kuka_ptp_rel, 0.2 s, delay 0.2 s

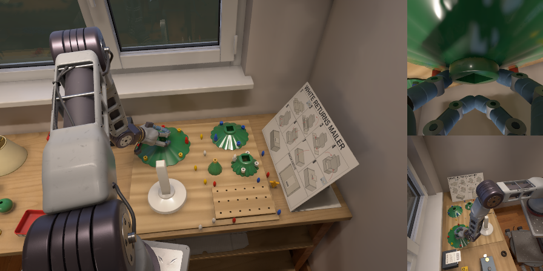R joints -21 72 99 -120 45 80, 840 85 71, 65 -41 -64, 53 84 1, 48, tips 18 -32 146, 18 32 146, -18 4 146, -18 -6 146. Torso joints 546. Base. Camera 68 -199 908, 68 10 -73, 12 -99 -2

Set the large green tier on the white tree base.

PTP_REL {A1 -0.31, A2 -2.45, A3 0.24, A4 6.24, A5 -1.43, A6 -3.53}
GRIP(32.9)
